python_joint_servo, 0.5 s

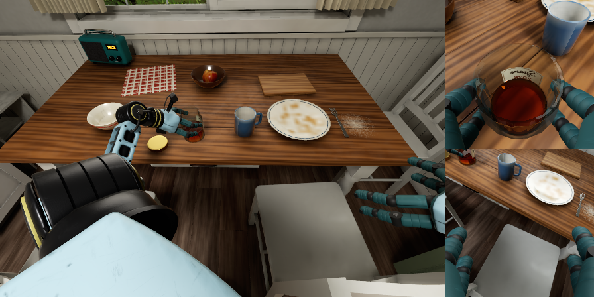R joints 52 43 -45 122 -106 65 -104, 498 -18 250, 33 70 -63, 94 -30 17, 112, tips 19 -66 131, 19 66 131, -19 66 131, -19 -66 131. L joints -19 23 52 108 -115 69 -131, 427 547 90, 79 -4 -62, -6 -100 0, 71, tips 19 41 131, 19 -45 131, -19 -42 131, -19 40 131. Torso joints 650. Camera 138 59 588, 44 48 -76, 72 -69 -2
right.servo_j([0.908, 0.753, -0.784, 2.123, -1.850, 1.141, -1.814])
right.gripper.move(0.112)
right.move_thumb(0.019, -0.066, 0.131)
right.move_index(0.019, 0.066, 0.131)
right.move_middle(-0.019, 0.066, 0.131)
right.move_ring(-0.019, -0.066, 0.131)
left.servo_j([-0.331, 0.402, 0.916, 1.888, -2.002, 1.212, -2.287])
left.gripper.move(0.071)
left.move_thumb(0.019, 0.041, 0.131)
left.move_index(0.019, -0.045, 0.131)
left.move_middle(-0.019, -0.042, 0.131)
left.move_ring(-0.019, 0.040, 0.131)
torso.move(0.650)

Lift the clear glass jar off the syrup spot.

right.servo_j([0.906, 0.756, -0.783, 2.124, -1.850, 1.140, -1.815])
left.servo_j([-0.314, 0.435, 0.829, 2.146, -2.042, 1.328, -2.072])
left.gripper.move(0.056)
left.move_thumb(0.019, 0.007, 0.122)
left.move_index(0.019, 0.007, 0.115)
left.move_middle(-0.019, 0.009, 0.113)
left.move_ring(-0.019, -0.010, 0.111)
